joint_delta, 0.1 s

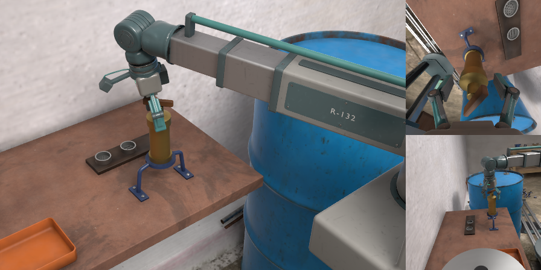R joints -23 93 97 95 -6 -99 133, 638 221 206, -6 -14 -99, 93 -36 0, 82. Torso joints 631. Camera -279 803 929, 64 -50 -58, -61 -79 1

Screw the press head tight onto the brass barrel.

R522504488488551545484500
